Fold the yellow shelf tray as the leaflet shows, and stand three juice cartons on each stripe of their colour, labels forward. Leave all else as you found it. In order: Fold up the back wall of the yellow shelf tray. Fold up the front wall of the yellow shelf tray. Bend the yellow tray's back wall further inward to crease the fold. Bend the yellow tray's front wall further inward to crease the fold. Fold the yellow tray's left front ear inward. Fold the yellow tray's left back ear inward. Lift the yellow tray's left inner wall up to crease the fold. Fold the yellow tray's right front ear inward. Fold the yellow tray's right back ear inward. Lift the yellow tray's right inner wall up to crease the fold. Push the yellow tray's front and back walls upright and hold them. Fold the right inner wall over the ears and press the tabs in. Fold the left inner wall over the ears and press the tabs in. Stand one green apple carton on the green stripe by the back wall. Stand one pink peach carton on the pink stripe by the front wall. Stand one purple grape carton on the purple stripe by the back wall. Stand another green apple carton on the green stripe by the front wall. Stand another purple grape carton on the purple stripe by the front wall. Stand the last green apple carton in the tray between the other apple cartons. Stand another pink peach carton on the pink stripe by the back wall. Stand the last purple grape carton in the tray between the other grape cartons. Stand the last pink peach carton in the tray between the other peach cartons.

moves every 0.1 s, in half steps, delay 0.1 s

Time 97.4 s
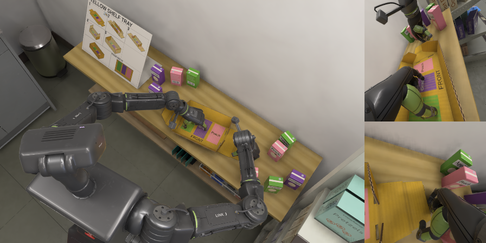C562 R563826383468594492591533525031t516516607i515580609m506544575r490540566l479539559e551758306 L512824415501600500402501518055t515501624i513406625m506456572r490459565l479461558e416759409

R482478509
R479474512500496504500i502491497
R474470515501496506500i502490497
R469470519499496507500i502490497 Lm500500501
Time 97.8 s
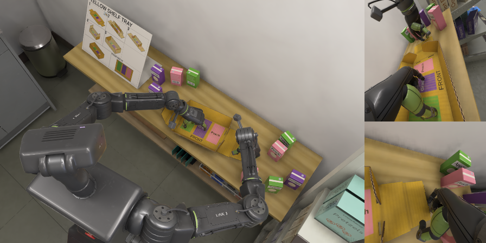C562 R562822383465593490590537524031t516516607i515580609m506544575r490540566l479539559e551756307 L512824415501600500402501518055t514502624i513407625m506456572r490459565l479461558e416759409

R466472521499496507500i502490497
R461476521499496507500
R461480521499496507500
R468484516498498505500i500497501
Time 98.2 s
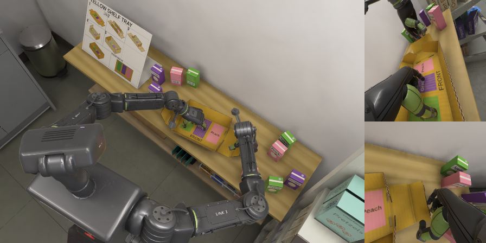C562 R556816386461592489588540524027t516516607i517573605m506544575r490540566l479539559e551755309 L512824415501600500402501518055t514503624i513408625m506457573r490459565l479461558e416759409

R484484508i500500502
R504488498500498500500i500501502
R540504478503498496500i500502501e513486476
R571524463504498494500i500502500
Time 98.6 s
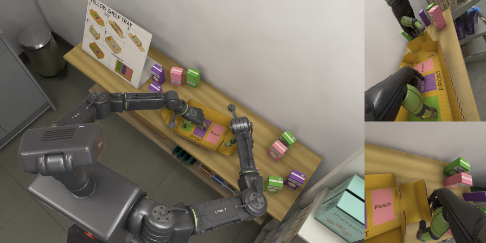C562 R553813388460591488587542525027t516516607i517573607m506544575r490540566l479539559e551755311 L511824415501600500402501518055t514502624i513407625m506457573r490459565l479461558e416759409

R562554467501500493500i499503500
R530576483500500496500i499503500
R493554504501500497500
R470514517
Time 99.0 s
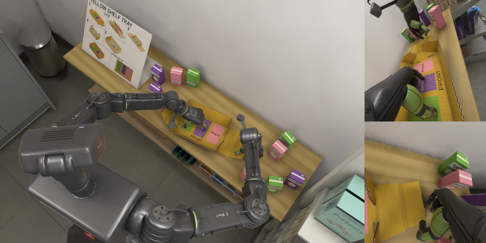C562 R565824382463592489589538526029t516516607i516576607m506544575r490540566l479539559e552756305 L512824415501600501402501518055t514502624i513407625m506457573r490459565l479461558e416759409

R470482517i500501500
R481466511502498499500
R484462508510492502500
R482468504519482506500
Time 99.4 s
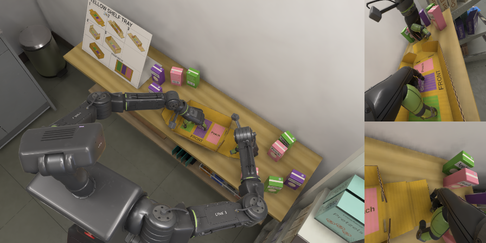C562 R559822385464593490589537526030t516516607i516577607m506544575r490540566l479539559e551757307 L512824415501600500402501518055t514501624i513406625m506457573r490459565l479461558e416759409

R482486495529466510500
R479504488535454512500
R479518488531458514500
R479528493522470514500i501496499m500499500
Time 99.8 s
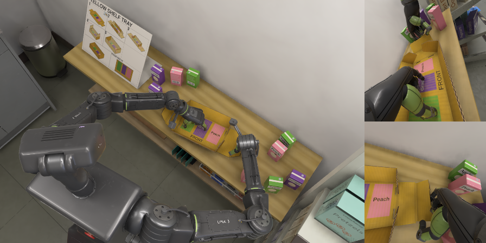C562 R556819384460592500578534553031t516516607i516580608m506544574r490540566l479539559e554755295 L512824415501600500402501518055t514502624i513407625m506457573r490459565l479461558e416759409

R475538499511482508500i501495500
R470544503500490500500m499500503
R482522509495492489500i500499500m499500502
R489502505489492481500i499501500e502494521
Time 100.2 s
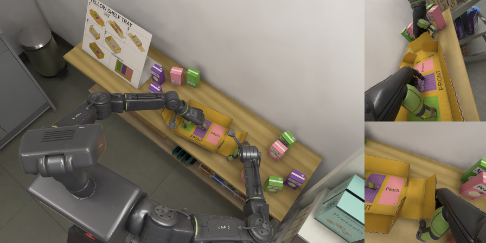C562 R552825383456590502567531568029t516516607i516576608m506543574r490540566l479539559e553758291 L512824415501600500402501518055t514502624i514407625m506457573r490459565l479461558e416759409

R487484506481490471500m500500501
R485472510480488463500i500501500
R481466511483482461500m501500499
R476464514487478464500
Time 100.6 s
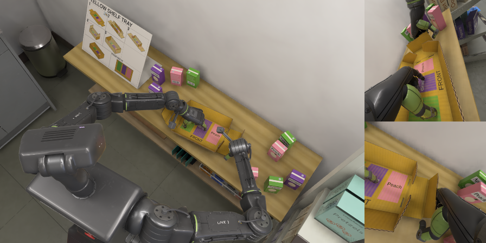C562 R550822384475596490568525569029t516516607i516578608m506543575r490540566l479539559e553756297 L512824415501600500402501518055t514502624i514407625m506457573r490459565l479461558e416759409

R470464517495472471500
R469468518504466480500
R469476519508458489500
R470482521512450497500
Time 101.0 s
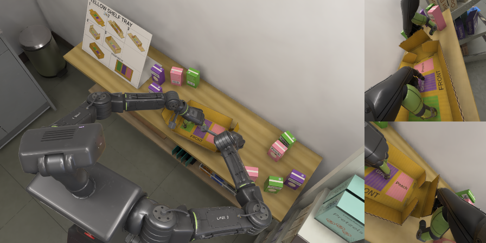C562 R546815386499599484557514581029t516516607i516578607m506543574r490540566l479539559e553755301 L512824415501600500402501518055t514502624i514407625m506457573r490459565l479461558e416759409

R471488523511446508500i500500501
R476490523507450514500
R486494516503470510500
hold
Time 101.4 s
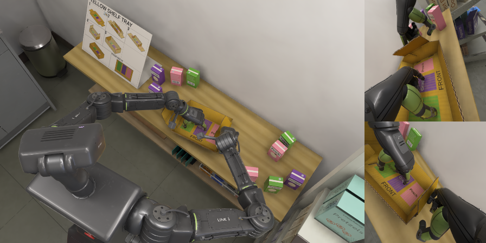C562 R540812391500600492523508597029t516516607i516577608m506543574r490540566l479539559e554753298 L512824415501600500402501518055t514501624i514407625m506457573r490459565l479461558e416759409

hold
R499500503501500502500
hold
hold
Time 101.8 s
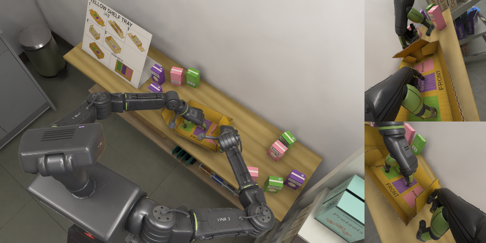C562 R539812392498600492519508598029t516516607i516577608m506543574r490540566l479539559e554752299 L512824415501600500402501518055t514501624i514407625m506457573r490459565l479461558e416759409

R511480499500498500500
R521460497500494500500i500501499e511472490
R522450496499490498500
R510450497500486500500
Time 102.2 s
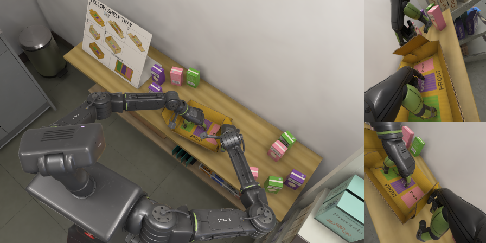C562 R541807391498600493517507598029t516516607i516577608m506543574r490540566l479539559e555750297 L512824415501600500402501518055t514501624i514407625m506457573r490459565l479461558e416759409

R493454508500484500500
R475462517498484501500 L489532496t501498500
R460478518496490500500 L493512499t501499500i501499500l500500501
R452492512496496500500t499496505i499505508 L496486500t501501500i501498500m500500501r500500501
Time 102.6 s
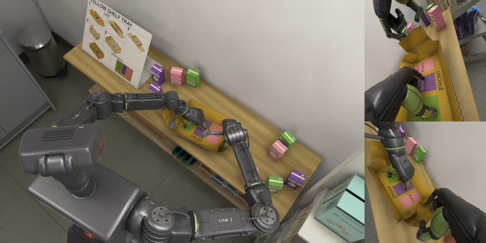C562 R540798392499600492506508600029t516516607i516578607m506543574r490540566l479539559e556746299 L512824415501600500402501518055t514501624i514406625m506457573r490459565l479461558e416759409

R449498509496500500500t500492513i499514518 L494450505502498508500t500503500i501498500
R444496505496500500500t497485516i499515516 L490416512500494504500i501498500
R442498504496500500500t498489511 L479408517500486504500t500502500
R444506505496500500500t501492505 L475416517498476505500
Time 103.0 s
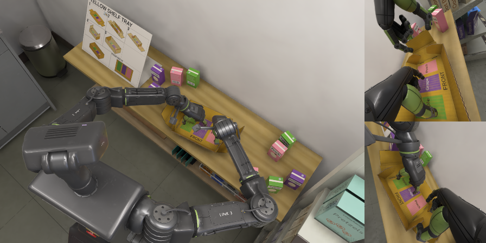C562 R530797395499599489504511599045t515507619i514592624m506543574r490540566l479539559e555747304 L511815417497600500401497516058t514503624i515404625m506457574r490459566l478461559e414754412

R454522507496500500500 L482440518496462506500e492456520
R465538506 L490464516495452509500
R481550503497500499500t499499500e491518513 L496478511495448509500
R493556499 L497484508495446509500
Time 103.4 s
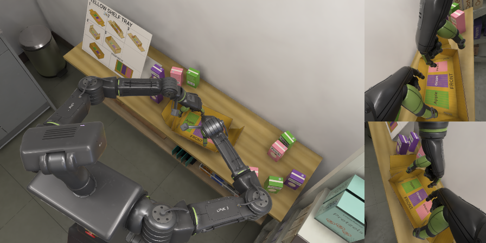C562 R520802396499599486504514599054t516500625i515594625m506543574r490540566l479539559e553751310 L507802421492600497401492490059t515504624i515403625m506457574r490459566l478461559e411745416

R497556499 L496488506495446509500
R496552497 L497490508497448508500
R497540499 L495492509497448508500
R497524499 L495494509495446509500
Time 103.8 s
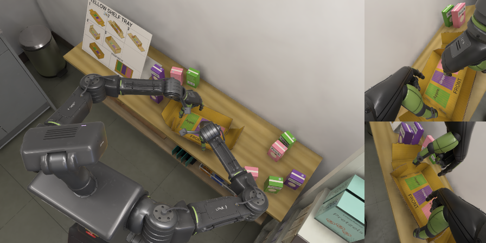C562 R519814396499599485504515599054t515499624i515594625m506543574r490540566l479539559e551755311 L506799423488599490414484452059t515504624i515403625m506457574r490459566l478461559e414742416

R497510499 L497494508495446507500e532488489
R497502499 L497492508496448506500
L495492509497458508500
L495496504498470505500
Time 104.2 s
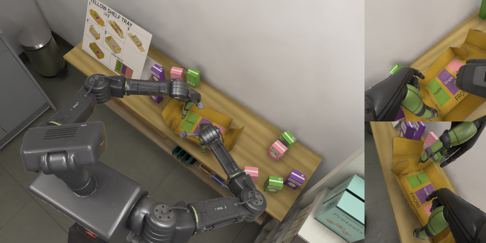C562 R519818396499599485504515599054t515499624i515594625m506543574r490540566l479539559e550757311 L506798425488597481441478423059t515504624i515403625m506457574r490459566l478461559e419739414

L496496502499484503500
hold
hold
hold
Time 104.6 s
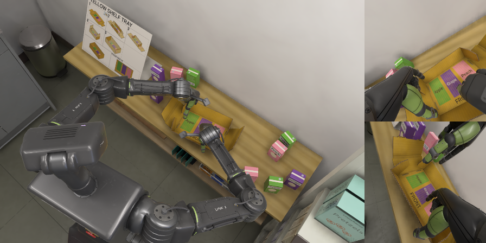C562 R519818396499599485504515599054t515499624i515594625m506543574r490540566l479539559e550757311 L506798425488597478453475415059t515504624i515403625m506457574r490459566l478461559e422739413

Lt500501500i500498500m500500501
Lt501509499i501489497m499496513r500500504l501501501
Lt498519493i503479490m498476533r498491529l501502514
Lt498525487i505473484m498435537r496457548l497480540
Lt501522485i505481488m499422520r494424538l492438539
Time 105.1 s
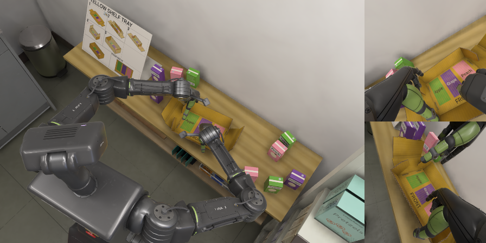C562 R519818396499599485504515599054t515499624i515594625m506543574r490540566l479539559e550757311 L506798425488597478453475415087t514518620i517388619m505445599r490457584l479463568e422739413

Lt501514489i503487491m500442502r498427513l489416509
Lt500507494m500474494r502450491l493435485
Lt498502497m500489495l498470481
Li500499499r502490494l501492492
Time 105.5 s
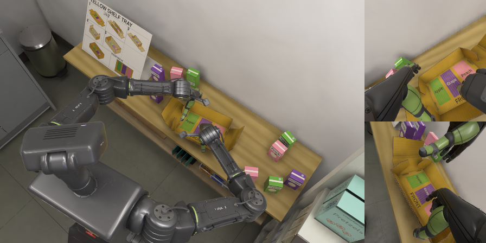C562 R519818396499599485504515599054t515499624i515594625m506543574r490540566l479539559e550757311 L506798425488597478453475415096t514536607i521371608m504375611r486376609l469380589e422739413

R497504499 L498500501l501497497
R495514498500502500500 L500504504500504500500t502500500
R493524499 L502510508498510501500
R495526498500502500500 L504518513495514503500
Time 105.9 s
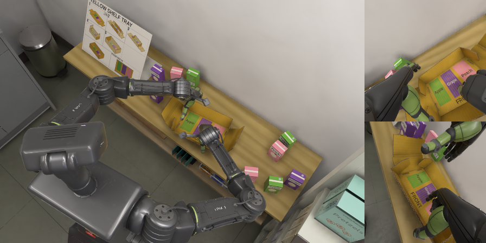C562 R519819396499599485505515599054t515499624i515594625m506543574r490540566l479539559e550757311 L506799426487597478452475416096t513536607i521370607m504370608r488370605l470376585e422739412

R497526499 L506526517495516503500
R497524499502502499500 L505532515496516502500t500501499
R500528496497492499500 L502534513498510501500
R509526496496476500500i501504500 L501534506498504501500
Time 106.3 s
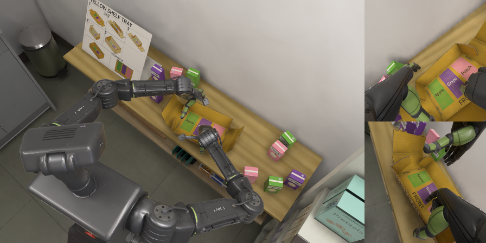C562 R518823397499599488505512599053t515499624i514591625m506543574r490540566l479539559e549760310 L508805429482596477442471424096t515536606i521370607m504370608r488369605l470376585e425742410

R513526496493464499500i502505500 L499534503
R515526495491460500500i502506500 L498536501
R515524495490460498500i503504500 L495526494504500498500
R513524494490460498500i503503501 L489508481506500495500
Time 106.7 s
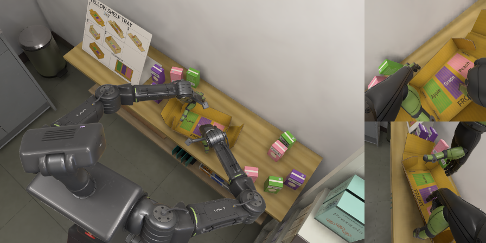C562 R522824398502599490480510597055t515499624i514595625m506543574r490540566l479539559e550758310 L508813429482595476442470424096t515536606i521370607m504370608r488369605l470376585e427746408

R510524493488462499500 L481498471507500492500e460498524
R507524492488468497500i503500501 L480496468508500494500
R506524490489478496500t499502500i502497501 L484504472514500491500
R504522489490488498500t500509501i502487502m500500499r500500499l500500499 L490514480524498481500i502502501
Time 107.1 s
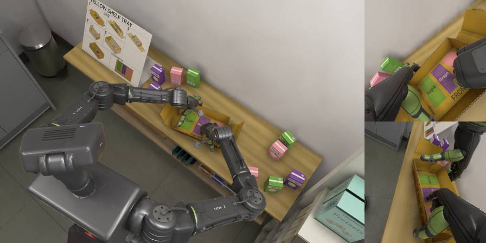C562 R524824399506599491456510589058t516499624i514601625m506543574r490540566l479539559e550756312 L504813424487598483441479422096t515536606i520369606m504370608r488369605l470376585e420747412

Rt500518501i501478503m500500497r500500497l501500497 L494516483526498481500t500495505i501501501m500505505r500505504l502505506
Rt500521500i502473502 L496510482518496487500
Rt500513500i502478502m500500497r500500497 L496506487509496491500m500505504r500505504l502505505
Rt500503500i502485501m500500497r500500497l501500498 L497508495t500497503m500500499r500504504l501503503
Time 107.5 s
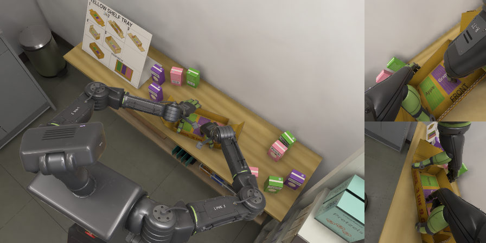C562 R524823400505600492453509588037t516516625i514593626m506543571r490540563l479539557e550756312 L504816421499600499442499419096t515533610i521369607m504373612r488374608l471381590e415750413

Rt499496500i501491501m500500497l500500498 L498508501502500499500t500497501i500504502m500502500l500501500
Rt499494499i501493500m500500497r500500497l500500498 L498506501l500499499
R503524488488500495500t499493499i501495500m500500497l500501498 Li500503502
Rt499491500i501497501m500501498r499501498
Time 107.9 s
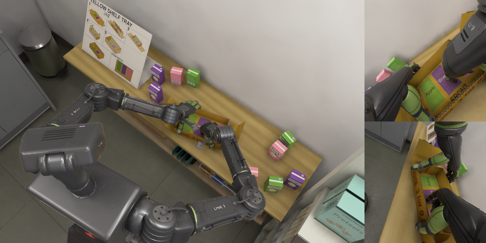C562 R524824400505600492453509588041t516512625i514593625m506543567r490540560l479539554e550756312 L504817421501600500442500418096t515533609i521371607m504374611r488377611l471382591e414751413

Rt499489499i501502500m500500506r499500505l500500504 Lt500496503
Rr500501505l500500504
R500516487489504496500t500495500m500500506r500500504e500494509
R496502487489514496500t500498500i501500500m500501503r500500502l500500502 Lm500501501
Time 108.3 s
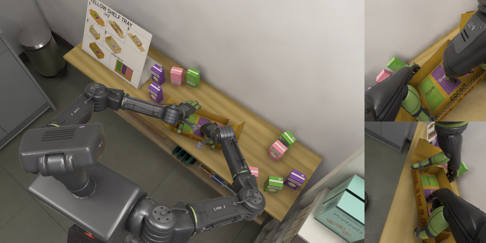C562 R524824399505599491454510588053t515501624i514595625m506543572r490541563l479540557e550756312 L504817421500600500442500418096t515532610i520371607m504374611r488377611l471381590e414751413

R497476488491518495500i502498501r500500502
R499440489494516496500i502496501m500500501r500500502 Li501501501
R501410493497516499500l500500501 L496504500t500496503
R505404491497514499500i499499500
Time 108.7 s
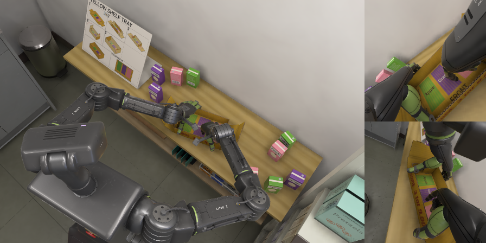C562 R524815397505599487465514593054t515500624i516594625m506544574r490541566l478540559e552752311 L504817421500600499442500418096t515533609i521371607m504375612r488377611l471381590e414751413

R516412501500518500500i499500500l501499501
R533424517503526501500 Li500502501
R540442527505528502500 Lm500502501
R537462526507526501500
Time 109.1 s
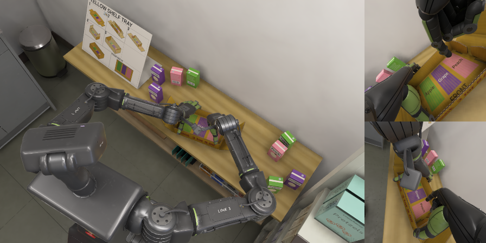C562 R530797399502599488481512597054t515500624i515594625m506544574r490541566l479539560e555745309 L504817421500600499442500418096t515532610i521371607m504374612r488377611l471381590e414751413

R524480517504518500500 Li500501501
R511490508
hold
hold
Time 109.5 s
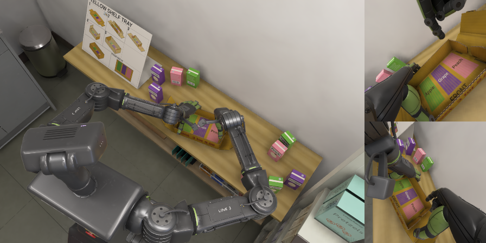C562 R534794402501600490491510599054t515500624i515594625m506544574r490541566l479539560e555743309 L504817421500600499442500418096t515532610i521371607m504375612r488377611l471381590e414751413

hold
Rt500499500i501502500m499500504
Rt500495500i504506500m499505522
Rt500491500i506509500m498529544
Rt500490499i507508499m499554544
Ri505506499m500554527
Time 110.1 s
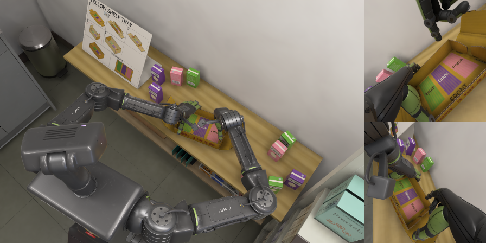C562 R534794402501600490491510599072t515493624i520602625m504557610r490541566l479539560e555743309 L504817421500600499442500418096t515532610i521371607m504375612r488377611l471381590e414751413

Rm503533506
Rm502516500
Li499501500
R499498498m500504500
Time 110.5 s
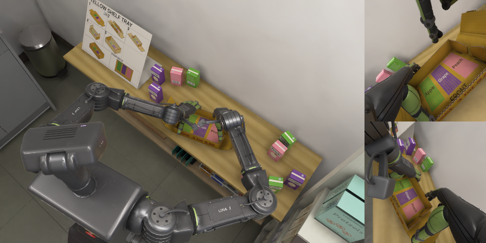C562 R534794402501600490491510599096t515488623i523606624m506604625r490541566l479539560e555743309 L504817421500600499442500418096t515532610i521371607m504375612r488377611l471381590e414751413

R499498494500502500500e503492496 L498504496 B501499503
R502498486500504500500 L502504490500504500500i500501501 B502498507
R505498478500504500500 L506504484500506500500 B504497512
R506498471500506500500 L509504478502506499500 B506496515
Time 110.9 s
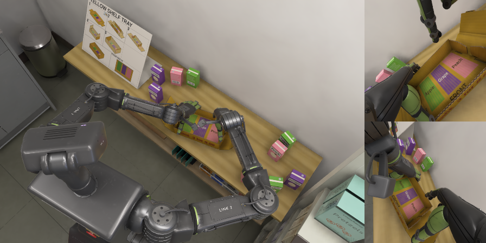C562 R534794401501600490491510599096t515488623i523606624m506606625r490541566l479539560e556742309 L504817421500600499442499419096t515532610i520370607m504375612r488377611l471381590e414751413

R505498469500508500500 L510504475502506499500 B507496518
R507500468500508500500 L510504475500508500500e513498496 B506495519
R505498469500506500500 L508504476500508500500 B506495518
R503496470500506500500 L506504477503506501500 B506496516
